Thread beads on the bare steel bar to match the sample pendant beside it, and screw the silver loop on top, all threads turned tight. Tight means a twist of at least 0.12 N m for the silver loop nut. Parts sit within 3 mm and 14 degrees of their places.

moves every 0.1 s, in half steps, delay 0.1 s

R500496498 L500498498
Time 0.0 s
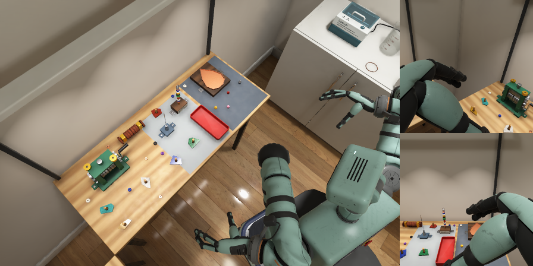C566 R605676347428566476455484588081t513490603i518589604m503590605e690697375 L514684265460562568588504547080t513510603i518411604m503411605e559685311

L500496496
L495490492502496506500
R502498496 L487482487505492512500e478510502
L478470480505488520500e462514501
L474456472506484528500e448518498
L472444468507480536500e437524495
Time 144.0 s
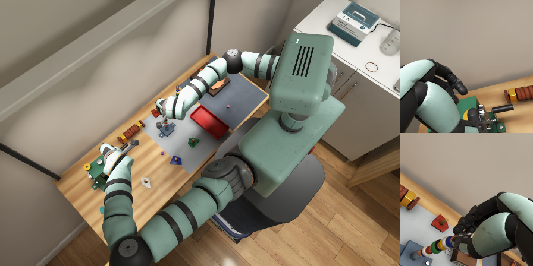C566 R468743379500600500455500589005t513531604i520546605m505551604e535696409 L430729333515593535592499461014t514479590i514442592m506464562e468657246

Rt500499500i500502500m500502500
Rt500499499i500503500m500503500
Rt499500499i499502500m500503500
Rt499496500i500507500m500505501
Rt498495500m500503501
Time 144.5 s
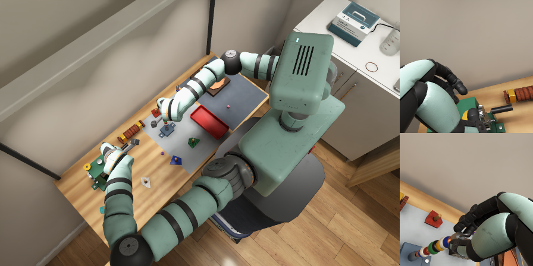C566 R469743380500600500459500591013t514527604i520550605m505555604e535695408 L430729334515593534592500461014t514479590i514442592m506464562e468656246

Rt498495500i500505500m500501501
R504498498500488500500t499497500m500499500
R504498500500452500500t500499500
R504496500500420500500
R506496502500408500500
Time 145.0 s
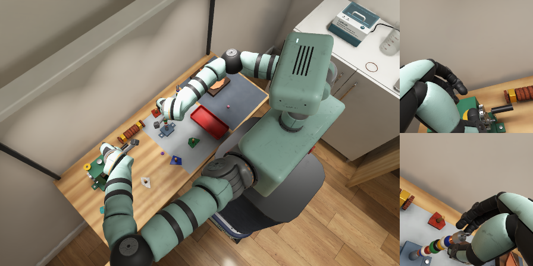C566 R469743379500600500438500579021t513522604i520556605m505556605e539698415 L430729333515593535592499461014t514479590i514442592m506464562e468656246

R506496502498404500500e543506563
R504498500498404500500
R504498500500404500500
R504498500500404500500
R502496500498404500500
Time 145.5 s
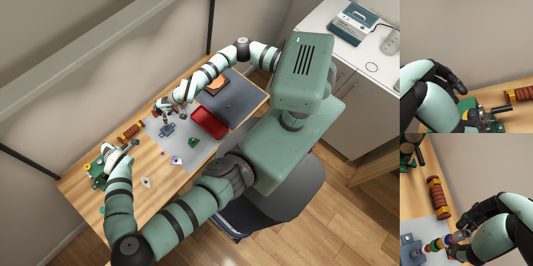C566 R469743380501600501400501500021t513522604i520556605m505556605e549699430 L430729334515593535592500461014t514479590i514442592m506464562e468656246

R502496502498406500500
R502496502498406500500
R502496502498406500500
R502496502498404500500t500504500i500496500m500497500
R502496502498404500500t500505500i500495500m500496500
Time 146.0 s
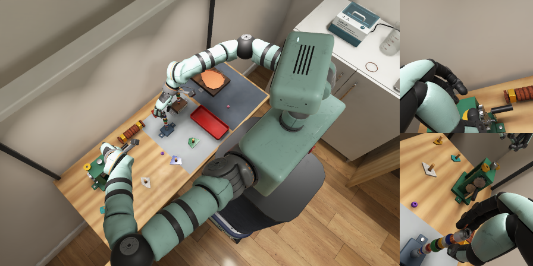C566 R469743380500600501438501421021t513522604i520556605m505556605e547700427 L430729334515593534592500461014t514479590i514442592m506464562e468656246

R502496500498416500500t500505500i500495500m500496500
R504496498500454500500t500504500i500495500m500495500
R504496498502500500500t500504500i500494500m500501500
R506496500502546500500t500504500i500494500m500502500
R506496502500580502500t500499500
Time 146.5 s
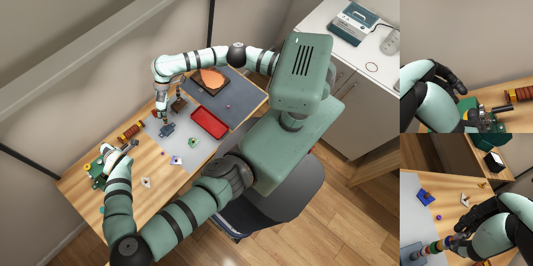C566 R469743380501600501473501404010t513528605i520548606m505552605e544699423 L430729333515593535592499461014t514479590i514442592m506464562e468656246

R504498502500592502500t500504498i499497498m500496499e540500549
R502498500500594500500t501510496i498494497m500492498
R502498500500594500500t501515495i498492497m500489497
R500496500500594502500e503486508
R500496502500596502500t501511496i498494498m499490496
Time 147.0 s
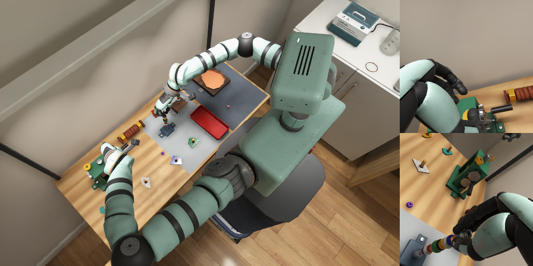C566 R469743379501600501409501458003t513533603i520545605m506552606e550696432 L430729333515593535592500461014t514479590i514442592m506464562e468657246

R502496504500596502500
R500496504500596502500t501512496
R500496504500596500500
R502496506500596500500
R502496506502596500500
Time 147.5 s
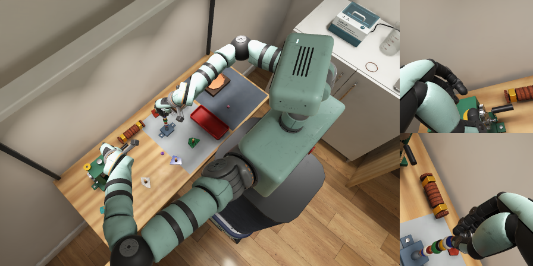C566 R469743379501600499411501546003t514532604i520545605m505551605e541695421 L430729333515593535592500461014t514479590i514442592m506464562e468657246

R504496506502596500500
R504496506502582500500t499508497i499496499m500495498
R506496506502548500500t500502500i500499500m500499500
Rt499500500i500501500m500501500
Rt500500499i500502500m500502500
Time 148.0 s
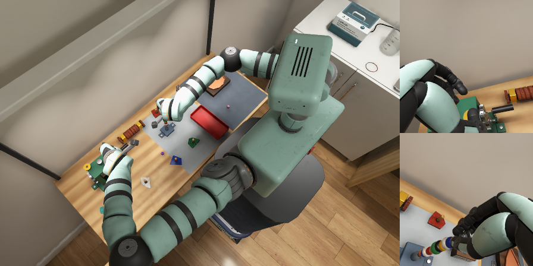C566 R468743379499600500459500591005t514530605i520545606m505551606e534692409 L430729333515593535592499461014t514479590i514442592m506464562e468657246

Rt499499499i500502500m500503500
R506498502500500498500t499499499i499502499m500504500
R504498500t498495500i500508499m500506500
Rt497495500i500509499m500504500
Rt498495500i500508500m500501500
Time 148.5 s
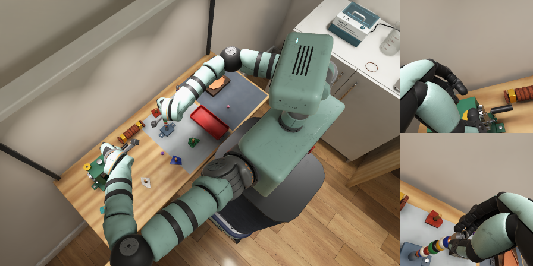C566 R468743380500600500459500591016t514525604i520552605m505556605e534691409 L430729334515593534592500461014t514479590i514442592m506464562e468656246

R504498500500488500500t499498500i500503500
R504498500500452500500
R506498500500420500500i500499500
R506496502500408500500
R506496502500406500500e543510561
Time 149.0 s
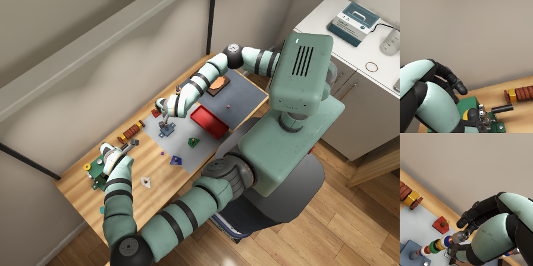C566 R469743380500600500425500566022t513522604i520557605m505556605e540695420 L430729333515593535592499461014t514479590i514442592m506464562e468657246

R504496500500404500500
R504498500498404500500
R504498500498404500500
R502496502498404500500
R502496502498406500500
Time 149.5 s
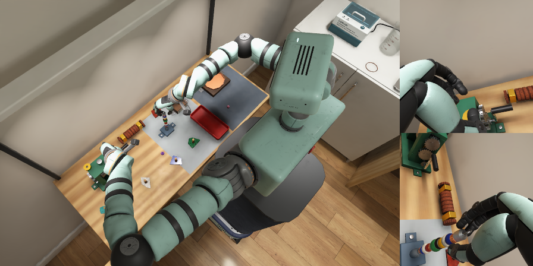C566 R469743380501600501402501481022t513522604i520556605m505556605e550696431 L430729334515593535592500461014t514479590i514442592m506464562e468656246

R502496502498406500500
R502496502498406500500
R502496502498406500500t500503500i500497500m500496500
R502496500500404500500t500505500i500496500m500495500
R502496498500416500500m500495500
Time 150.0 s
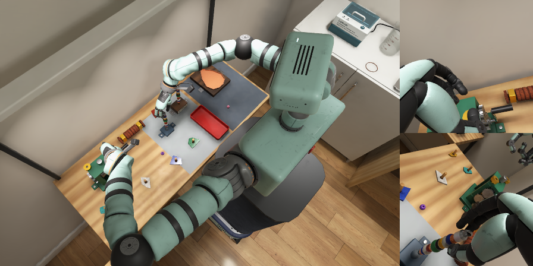C566 R469743380501600500453501412019t513524604i520555605m505554605e545699424 L430729334515593534592500461014t514479590i514442592m506464562e468656246

R504496498498454502500t500504500i500496500m500499499
R504496500500498502500t500504500i500496500
R506498502502546500500t500504500i500496500m500501500
R506498502502580500500t500504500i500496500
R504496502500592500500t500501500i499500500
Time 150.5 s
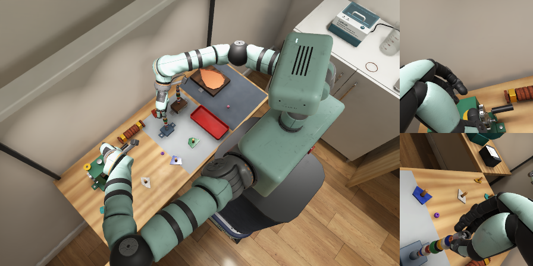C566 R469743380500600501458501409009t513529604i520550605m505553605e547698427 L430729334515593535592500461014t514479590i514442592m506464562e468656246

R504496500498594500500t500505498i499498499m500497499e527482536
R502498498500596502500t501510496i499495498m500494497
R500498498500596502500t501512495i499493497m500492496
R502496500498594502500
R502496500500594500500t501512496i498494498m500495498
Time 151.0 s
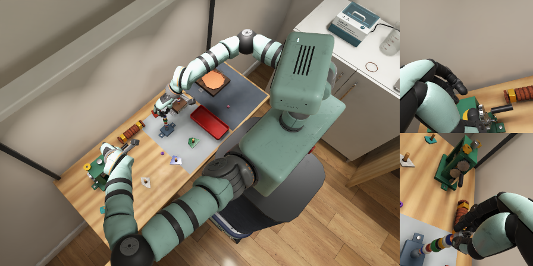C566 R469743380501600501403501476005t513533603i520549605m505552604e549693431 L430729333515593535592500461014t514479590i514442592m506464562e468656246

R500496500500596500500t501511496
R500496500500596502500i498493498
R500496502500596502500
R500496504500596500500
R500496504500594500500
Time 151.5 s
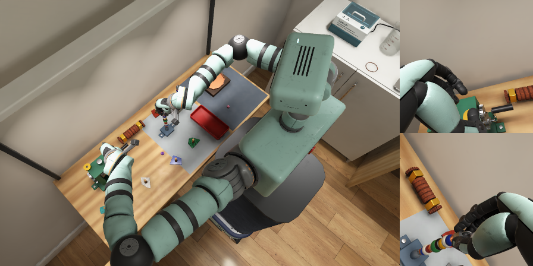C566 R469743379500600499421501562005t513532604i520549605m505551604e538691417 L430729333515593535592500461014t514479590i514442592m506464562e468657246

R502496504502582500500t501508497i499496499m500497499
R504496506502548500500t500502499i500499500m500499500
R504496504500518500500t500500499i500501500m500501500
Rt500500499i500502500m500502500
Rt500500499i500503500m500503500
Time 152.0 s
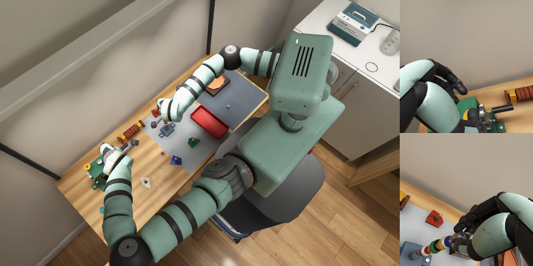C566 R468743379500600500459500591009t513529604i520549605m505551604e533688408 L430729333515593535592499461014t514479590i514442592m506464562e468657246

Rt500499500i500503500m500504500
Rt500498500i500504500m500504500
Rm500501500
R502498500500498500500
R504498500500470500500t500497500i500502500
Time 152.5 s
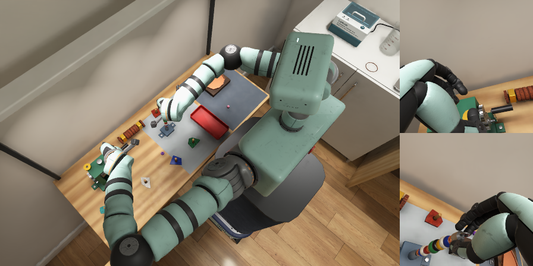C566 R469743380501600500459500591016t513526604i520554605m505555604e533688408 L430729334515593535592500461014t514479590i514442592m506464562e468656246

R506496500500432500500m500501501
R506496502498412502500t500497501
R506498502498406502500
R504496502500404500500
R504496502500404500500e540504551
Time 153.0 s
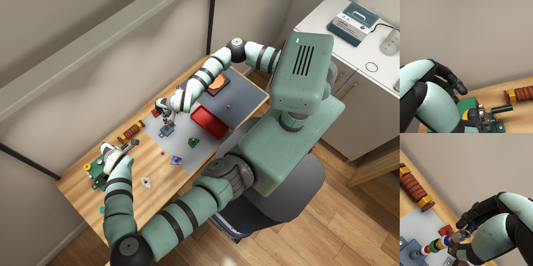C566 R469743380500600500410500544020t513523605i520556605m505556605e544694425 L430729334515593535592500461014t514479590i514442592m506464562e468656246

R502498500498406500500
R504498500498406500500
R504496502498404500500
R502496504498404500500
R502496502498406500500
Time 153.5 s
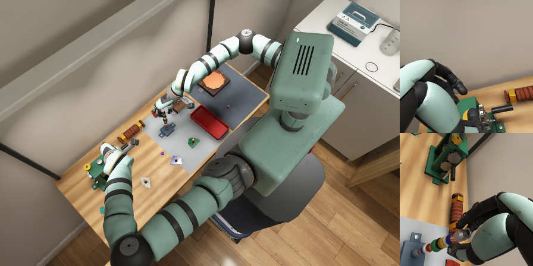C566 R469743380501600501411501455020t513523605i520556605m505556605e550694432 L430729334515593535592500461014t514479590i514442592m506464562e468656246

R502496502498406500500t500502500m500499500
R502496502498406500500t500506500i500496500m500495500
R502496500500406500500
R502496498500434502500t500506500i500495500m500497500
Rt500505500i500495500m500501500
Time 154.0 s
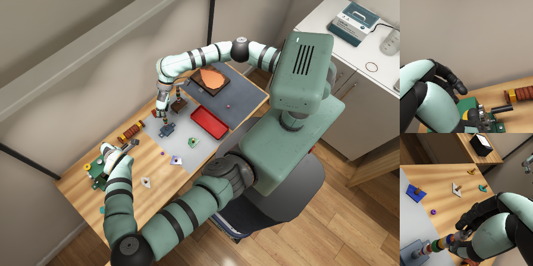C566 R469743380500600500476500403012t513528605i520552605m505552606e542697421 L430729334515593534592499461014t514479590i514442592m506464562e468656246

R506496500500524500500t500505500i500495500
R506498502500566500500t500500499i500495500
R506498502502588500500t500503499i500499500m500498500
R504498500500594500500t501509497i499497498m500495498
R502496498500594502500t501514495i498494497m500492497e518474529
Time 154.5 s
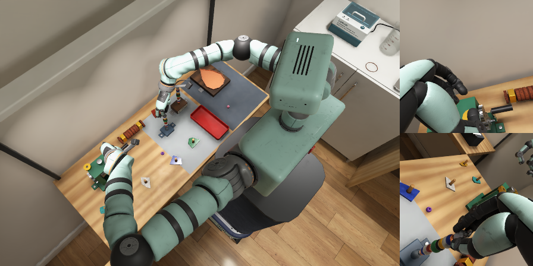C566 R469743380501600501436501424008t513531604i521549606m505554606e549695431 L431728334515593534592500461014t514479590i514442592m506464562e468656246

R502496498500594502500t501514494i498493497m500491496
R500496500498594502500t501513495
R500496502498594500500
R500496502500596500500i499495498
R500496502500596502500
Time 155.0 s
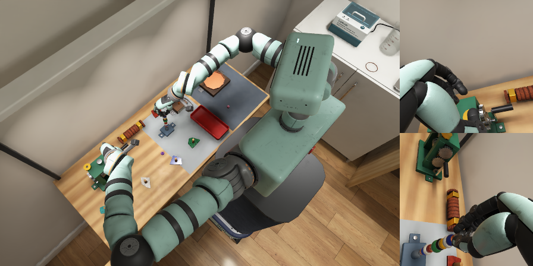C566 R469743379501600500400501502004t514534604i520547605m506553605e546690429 L430729333515593535592500461014t514479590i514442592m506464562e468657246

R500496504500596502500
R500496504502596500500
R500496506502596498500
R502496506500594500500t499513495i498496499m499494498
R504496506502566500500t499506498i499498499m500498499
